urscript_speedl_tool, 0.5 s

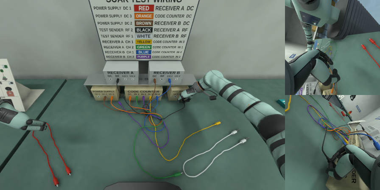R 245 518 422, 0 100 10, -100 0 -4, 2, tips 15 28 91, 16 47 92, 6 38 53. L -352 353 182, 12 94 32, -94 0 34, 8, tips 15 -25 90, 14 -55 92, 5 -36 62. Base. Head 0 39. Camera 554, 0 73 68, 100 0 0

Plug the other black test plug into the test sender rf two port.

speedl(in_tool([-0.015, -0.003, 0.003, -0.02, -0.03, 0.00]), a=5) # right
rq_move(255) # right
set_thumb([0.000, 0.000, 0.000]) # right
set_index([0.000, 0.000, 0.000]) # right
set_middle([0.000, 0.000, 0.000]) # right
speedl(in_tool([0.000, 0.000, 0.000, 0.00, 0.00, 0.00]), a=5) # left
rq_move(228) # left
set_thumb([0.000, 0.000, 0.000]) # left
set_index([0.000, 0.000, 0.000]) # left
set_middle([0.000, 0.000, 0.000]) # left
set_base([0.000, 0.000, 0.000])
set_head([0.00, 0.00])
